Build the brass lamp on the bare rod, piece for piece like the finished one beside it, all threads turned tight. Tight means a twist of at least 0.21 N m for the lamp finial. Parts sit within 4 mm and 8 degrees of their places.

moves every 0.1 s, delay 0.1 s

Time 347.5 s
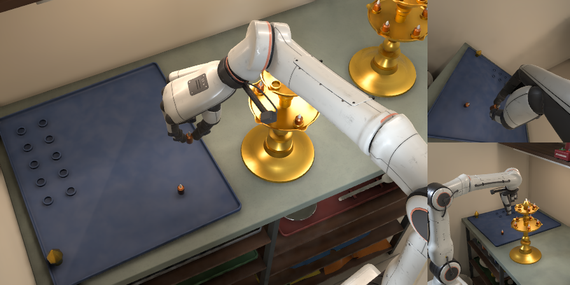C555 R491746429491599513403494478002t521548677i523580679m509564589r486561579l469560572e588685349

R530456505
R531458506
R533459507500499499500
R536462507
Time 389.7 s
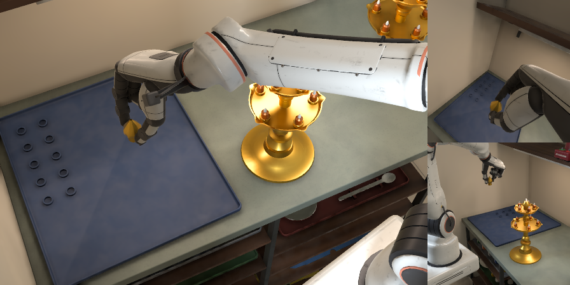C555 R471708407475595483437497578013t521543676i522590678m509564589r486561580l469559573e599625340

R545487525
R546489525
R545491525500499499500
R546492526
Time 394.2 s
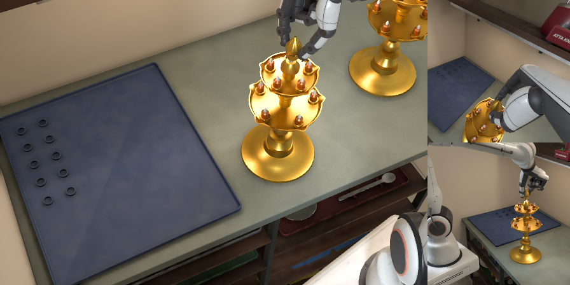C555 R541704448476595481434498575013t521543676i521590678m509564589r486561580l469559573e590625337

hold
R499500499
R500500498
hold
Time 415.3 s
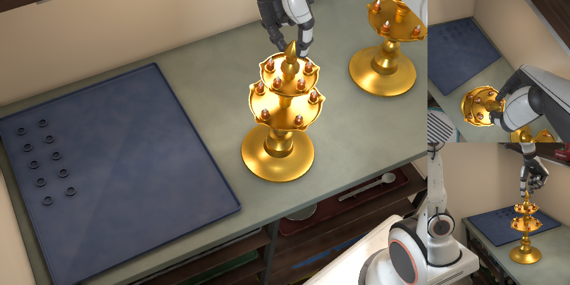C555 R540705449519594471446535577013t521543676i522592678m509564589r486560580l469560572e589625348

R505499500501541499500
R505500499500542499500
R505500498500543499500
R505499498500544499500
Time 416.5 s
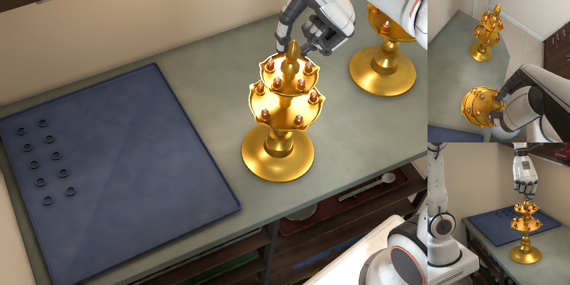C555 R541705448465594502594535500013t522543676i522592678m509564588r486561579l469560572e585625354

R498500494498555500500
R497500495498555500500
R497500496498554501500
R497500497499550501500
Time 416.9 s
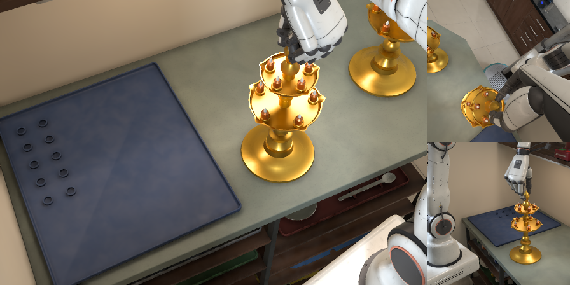C555 R541706447481594529555534424013t522543676i522591678m509564588r486561579l469560572e581626361

R496500498499543501500
R497499498499532502500
R499499499500516502500
R500499500500504501500
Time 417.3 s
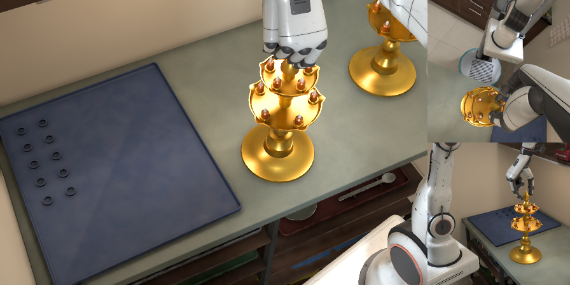C555 R540706447496594534513534407014t522543676i522591678m509564588r486561579l469560572e580627364

hold
hold
Rt500505499i501493499
Rt500501500i500499500
Rt500499500i500501500
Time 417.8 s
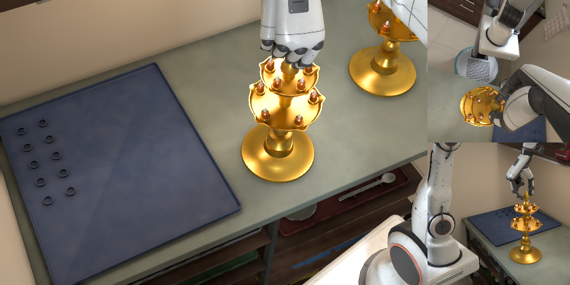C555 R540705447496594534512534407016t522541677i522593679m509564588r486561579l469560572e580627364

Rt500498500i500501500
R501500499t500498500i500502500
Rt500497500i500502500
Rt500497500i500503500
Rm500499504r500499502l500499502
Ri500501499m500498509r500495505l501496504
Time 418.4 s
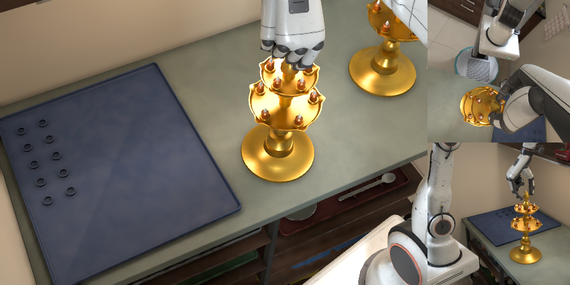C555 R540706447496594534512534407020t522538677i522596679m509564589r486561579l469560572e580627364

Rt500499500m500497511r500497508l500498506
R501500500500494500500t500497500i500502500m500499508r500499505l501497505
R502500500500480500500m499501505r500500504l501499507
R504499500500466500500m499502505r500500503l501499506
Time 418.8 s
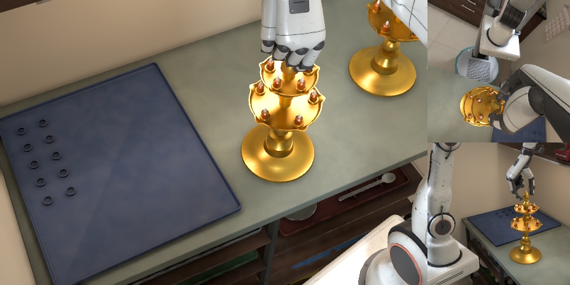C555 R540706447493594533520534408022t521536677i522598678m509561600r486557587l469556579e580627363

R504499501500455500500m500500503r500500503
R504499502500449500500m500500503r500500503
R504499504501447499500m500500502r500500503
R503500504501446499500r500500503
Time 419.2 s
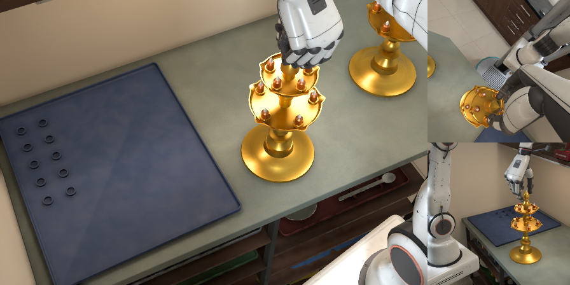C555 R541706448470594518580535451024t521535677i522599678m509561605r486557592l469555584e582626359

R502499504500444499500
R501499504501445499500
R500499504501446499500
R498499504501446500500
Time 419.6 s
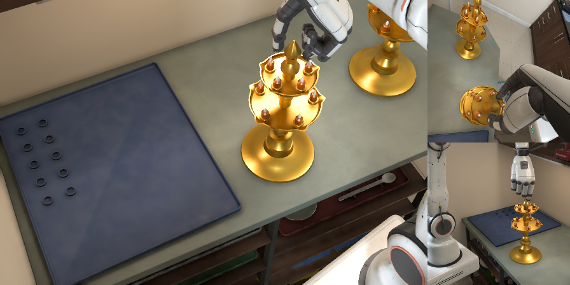C555 R541706448467594489590534527024t521535677i522599678m509562605r486557593l469555584e586625352

R498499504501446500500
R498499503502449500500
R497498502502452501500
R497498502501453501500
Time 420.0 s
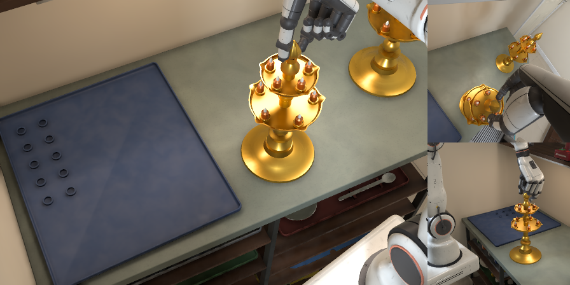C555 R541706448485594469543535583024t521535677i522599678m509562605r486557593l469555584e589625347

R497499501501455501500
R496500500501457501500
R496499499501459501500
R497499499501460502500
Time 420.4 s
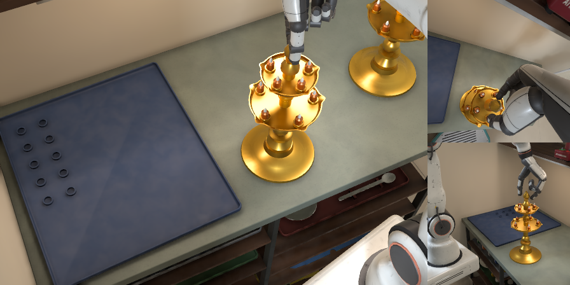C555 R540706449506594465488535593024t521535677i522599678m509562605r486557593l469555584e589625347

R497499498501460502500
R498500498500460501500
R498499497500460501500
R497499497500460501500
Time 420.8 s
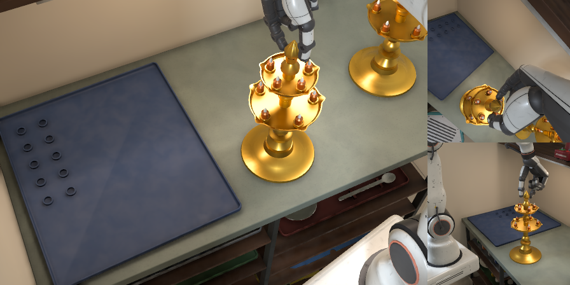C555 R540706448525594475436535568024t521535677i522599678m509562605r486557593l469555584e588625350

R498500496499459501500
R499500496499458501500
R500500496499458501500
R500499496499457500500
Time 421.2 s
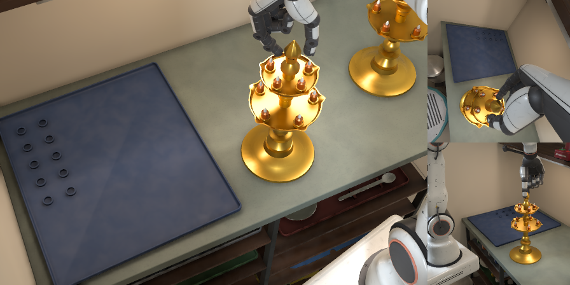C555 R540706448534594495407534516024t521535677i522599678m509562605r486557593l469555584e586625355

R500500495499456500500
R501499495499456500500
R502499496498456499500
R503500497498456499500
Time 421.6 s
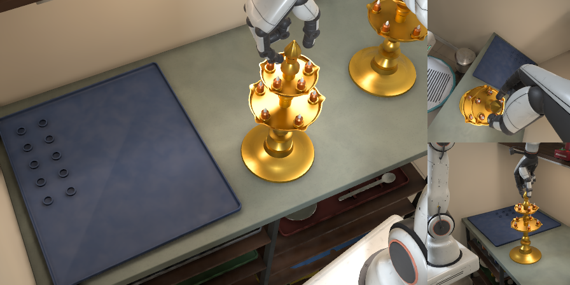C555 R540705447528594520423535447024t521535677i522599678m509562605r486557593l469555584e583626361

R503500497498460499500
R502500497499468499500
R501500498499483499500
hold
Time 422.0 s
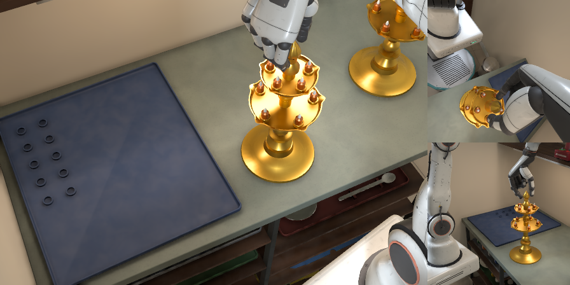C555 R540706447516594531455535417024t521535677i522599678m509562605r486557593l470555584e582626363

hold
Rt500501500i500498500
Rt500505500i500494500
R501499500
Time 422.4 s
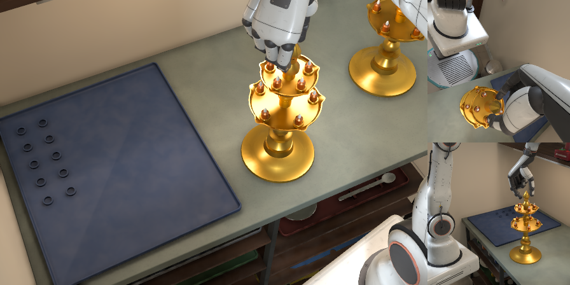C555 R540706447516594530455534417023t522535677i522598679m509562605r486557593l470555584e581626364

Rt500504500i500493499
Rt500504500i500493500
Rt500504500i500497500
Rt499504500i499500500
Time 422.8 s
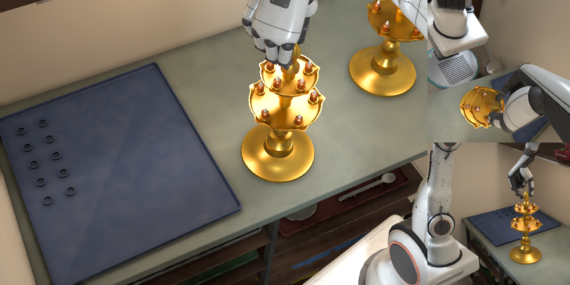C555 R540706447517594530455534417014t522541677i522592679m509562605r486557593l470555584e581627364

Rt500502499i500495498
Rt501505498i501490497m500500497r500500497l501500498
Rt501509498i502487497m500499495r500500496l501501496
Rt501509498r500500496
R500499500500511500500m500500495r500500496l501501496
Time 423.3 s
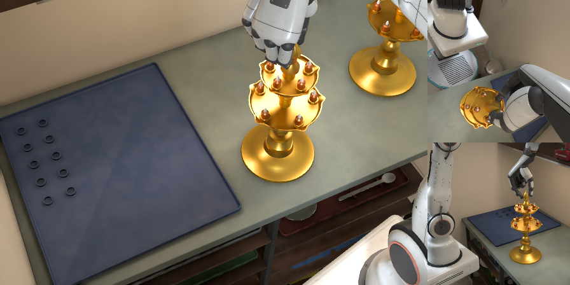C555 R540706447517594530455534417012t522542676i522590678m509561601r486557590l470556581e581627364

R499500502500526500500i501489497m500500495r500500496l501501497
R499500503500537500500r500501496l501501497
R499499503501543501500m500500496r500501496l500501497
R500499504501545501500m500500496r500501496l500501497
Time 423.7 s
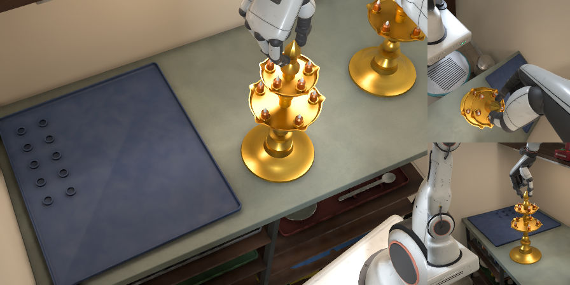C555 R539706447528594519425534443012t521542676i522590678m509561597r486558585l470557577e583626362

R501499504501545501500
R501499504502545501500m500501496r499501497l500501497
R502499503502543501500
R503499503502543501500
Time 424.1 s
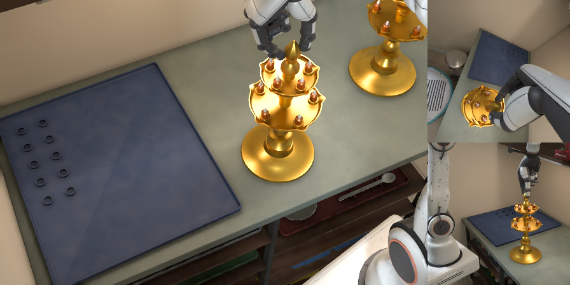C555 R539706448535594497406535504013t521542676i522590678m509562591r486558581l469559574e585625357

R504500503501543500500m500501498r500502499
R504499503501541500500
R504499502502541500500
R505500501502542500500
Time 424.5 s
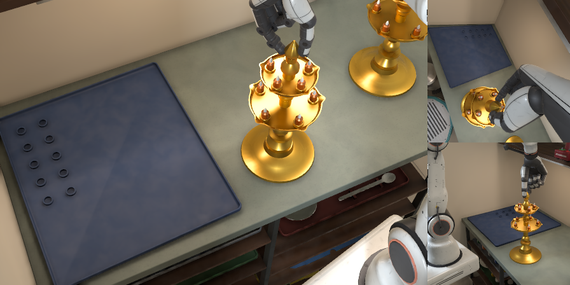C555 R539706449526594477427535559013t521543676i522591678m509564589r486560580l469559573e588625351

R505500501501541500500
R505500500500541500500
R505500499500541499500
R505500498500542499500
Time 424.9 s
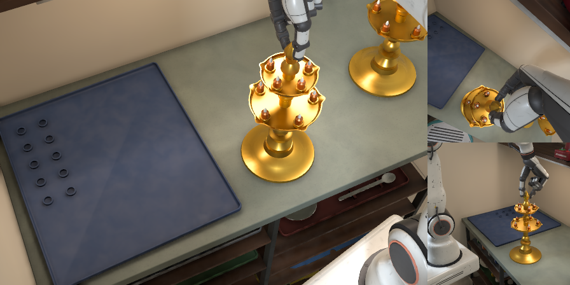C555 R540706449505594466484534592013t522543676i522591678m509564589r486560580l469559573e589625347

R505500498500543499500
R505500497500544499500
R505500496499546499500
R504500496499548499500
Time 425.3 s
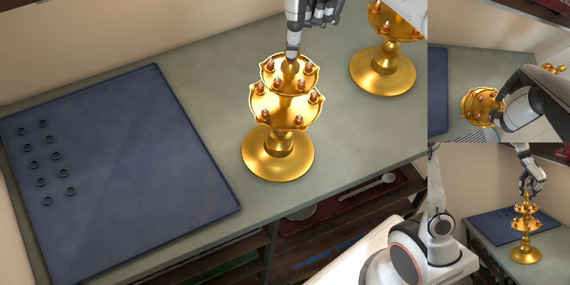C555 R541706449482594471545534582013t522543676i522591678m509564589r486560580l469559573e590625346

R504500495499551499500
R503500494499553499500
R502500494498555500500
R501500494498556500500
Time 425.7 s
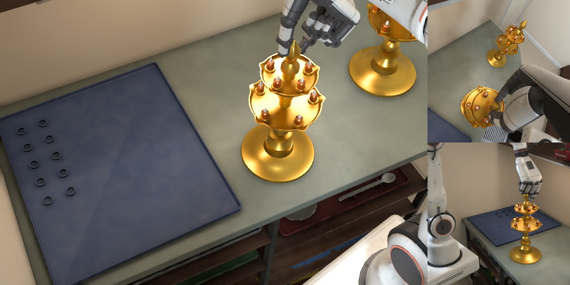C555 R541706448466594493591534525013t522543676i522591678m509564589r486560580l469559573e587625351

R500500494498556500500
R498500494498555500500
R497500494498556501500
R497500495498555501500
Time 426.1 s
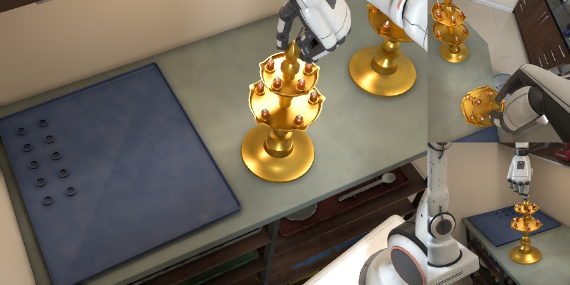C555 R541706448470594518583535456013t522543676i522591678m509564589r486560580l469559573e582626358

R496500496498553501500
R496500497499548501500
R496500498499541501500
R498500499499528501500
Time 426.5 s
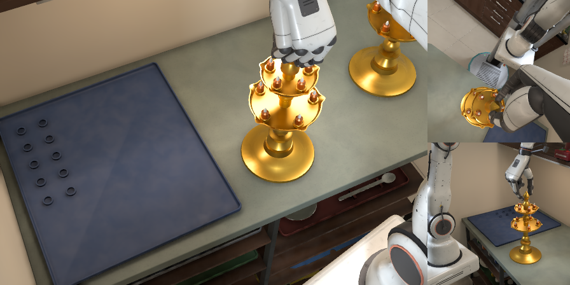C555 R541706447491594533529534411013t522542676i522590678m509564589r486560580l469559573e580627364

hold
hold
Rt500508498r499501499
R500499500501500501500t500504499i501495499r500501499
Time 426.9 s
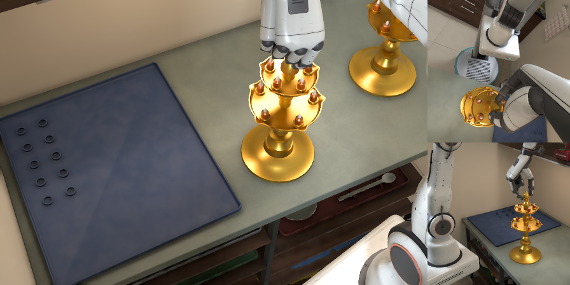C555 R540706447496594533513534407013t522542676i522590678m509563589r486560580l469559573e580627364

Rt501500500i500501500r500499500
Rt500499500r500499500
Rt500498500i500501500
Rt500497500i500501500
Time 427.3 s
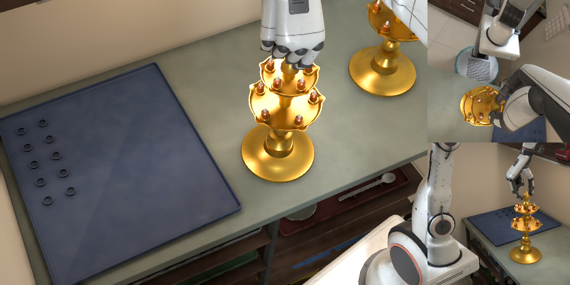C555 R540706447496594534513534407016t522540676i522593679m509564589r486560580l469559572e580627364

R501500500t500496500i500503500
Ri500504500
hold
Rm500499507r500499502l500499502
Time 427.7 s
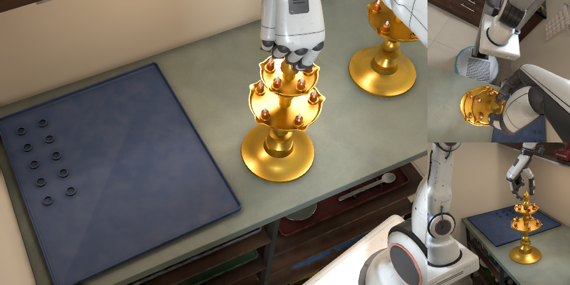C555 R540706447496594534513534407022t522537676i522597679m509564589r486560580l469559572e580627364

Ri500499499m500497510r500498509l501497508
R501499499500490500500t500498500i500501499m500498511r500500507l500498505
R503499500500475500500m500500507r500499504l500499503
R504500501500462500500m499502505r500500503l500500502
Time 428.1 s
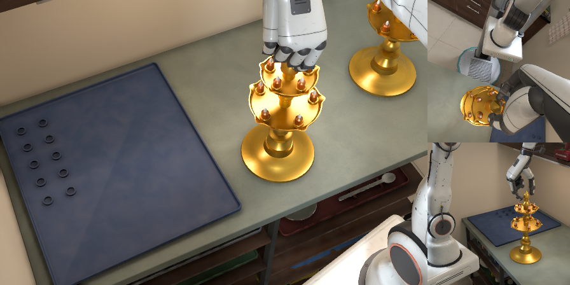C555 R541706447487594532536534413023t521536676i522598678m509561601r486558587l469556579e581626363

R504500502500453499500m499500503
R504499502500449499500m500500503r500500503l501500502
R504499503500447499500r500500503l501500502
R503499504500445499500m500501502r500500503l501500502
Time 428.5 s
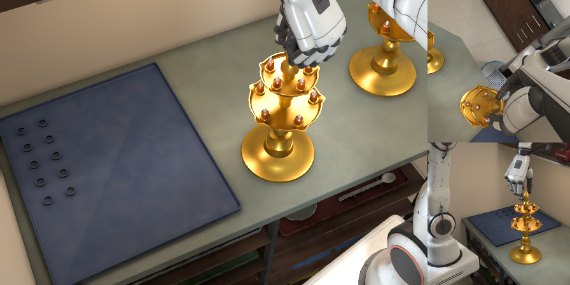C555 R541706448468594512587534465023t521535676i522598678m509561605r486558592l470556582e582626358

R501499505501445499500l500500503
R500499505501445500500r500499502
R499499504501444500500l500499502
R499499504501445500500l501499501
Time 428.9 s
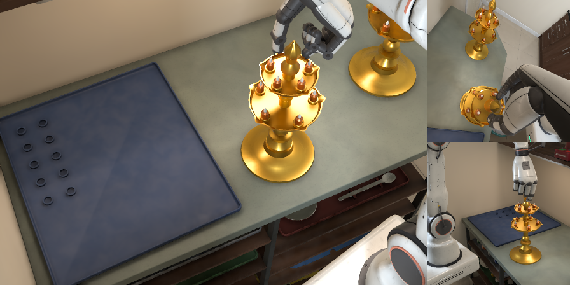C555 R541706448468594487588535534023t521535676i522598678m509562605r486557594l469556584e586625352

R498499503502447500500
R497499503502449500500
R497499502502452501500
R497499502501454501500
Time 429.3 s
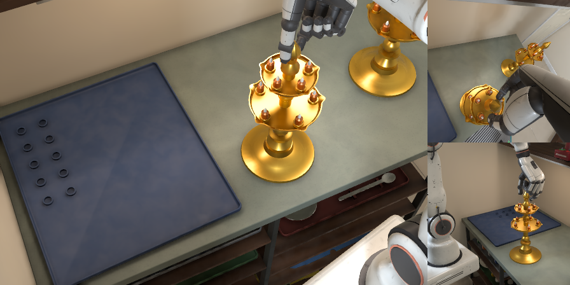C555 R541706448489594466530535589023t521535676i522598678m509562605r486557594l470555585e589625347

R497498501501456501500
R497498500502459501500
R497499499502460501500
R497500499501460501500
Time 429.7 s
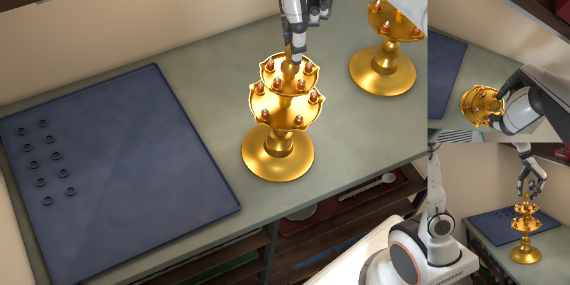C555 R540706448509594467478535591023t521535676i522598678m509562605r486557594l470555585e589625347

R497499499500460501500
R497499498500460501500
R497499497500459501500
R498500497500459501500
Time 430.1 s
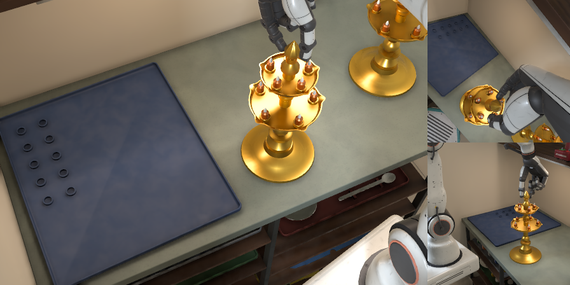C555 R540706448527594478429535561023t521535676i522598678m509562605r486557594l470555585e588625350

R499500496499459501500
R499499496499459501500
R499499496499458501500
R500499496499457500500
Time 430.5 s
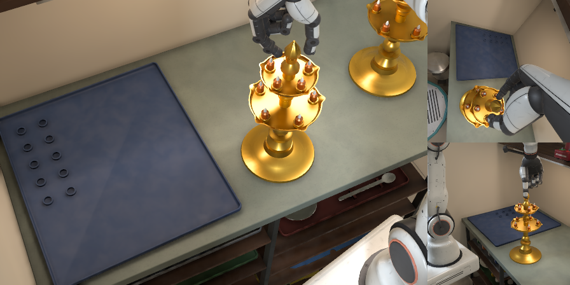C555 R540706448534594499406534506023t521535676i522598678m509562605r486557594l470555585e586625356

R501500496499456500500
R502500496499455500500
R502500496498455499500
R503500496498457499500
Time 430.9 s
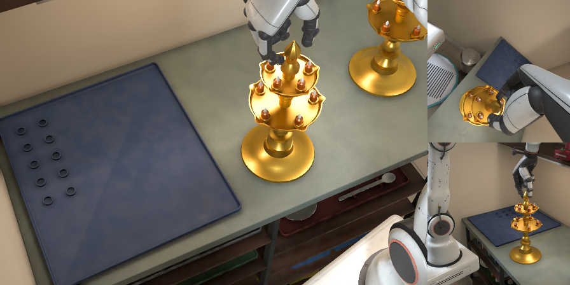C555 R540706447525594523429534438023t521535676i522598678m509562605r486557594l470555585e583626361

R503500497499460499500
R502499498499471499500
R501499499499485499500
R501500500499497499500
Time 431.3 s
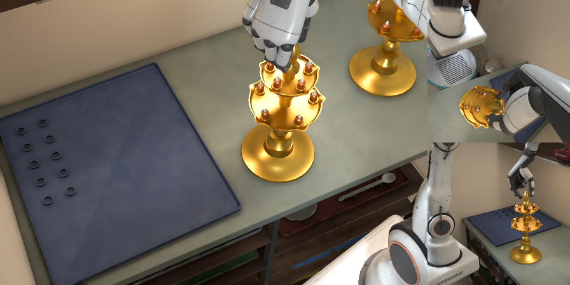C555 R540706447516594531456534417023t521535676i522598678m509562605r486557594l470555585e582626363

hold
hold
hold
hold
hold
